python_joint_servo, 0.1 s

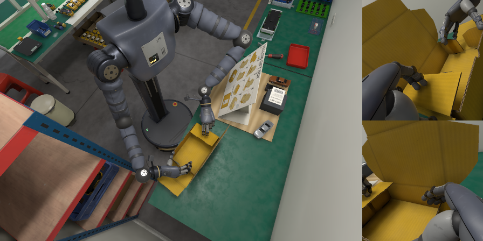R joints 7 15 19 80 78 -82 -25, 481 -235 878, -14 79 -60, 95 27 13, 94, tips 31 -11 123, 21 98 125, 5 98 125, -7 104 121, -25 80 111. L joints 69 30 -119 110 -19 -45 102, 455 -21 884, 28 -27 -92, -70 60 -39, 55, tips 15 -12 124, 24 -82 125, 6 -83 125, -10 -40 66, -21 -39 59. Torso joints 792. Base. Camera 648 -331 1815, -32 25 -91, 72 70 -6
right.servo_j([0.116, 0.254, 0.327, 1.404, 1.356, -1.429, -0.437])
right.gripper.move(0.094)
right.move_thumb(0.031, -0.011, 0.123)
right.move_index(0.021, 0.098, 0.125)
right.move_middle(0.005, 0.098, 0.125)
right.move_ring(-0.007, 0.104, 0.121)
right.move_little(-0.025, 0.080, 0.111)
left.servo_j([1.204, 0.521, -2.084, 1.923, -0.330, -0.793, 1.782])
left.gripper.move(0.055)
left.move_thumb(0.015, -0.012, 0.124)
left.move_index(0.024, -0.082, 0.125)
left.move_middle(0.006, -0.083, 0.125)
left.move_ring(-0.010, -0.040, 0.066)
left.move_little(-0.021, -0.039, 0.059)
torso.move(0.792)
base.move(0.000, 0.000, 0.000)

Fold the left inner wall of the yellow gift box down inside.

right.servo_j([0.126, 0.255, 0.321, 1.374, 1.346, -1.428, -0.429])
right.gripper.move(0.092)
right.move_thumb(0.027, -0.010, 0.124)
right.move_middle(0.004, 0.098, 0.125)
right.move_ring(-0.013, 0.103, 0.121)
right.move_little(-0.024, 0.079, 0.111)
left.servo_j([1.228, 0.520, -2.104, 1.899, -0.346, -0.714, 1.784])
left.gripper.move(0.033)
left.move_thumb(0.015, -0.024, 0.124)
left.move_index(0.024, -0.069, 0.125)
left.move_middle(0.006, -0.071, 0.125)
torso.move(0.791)
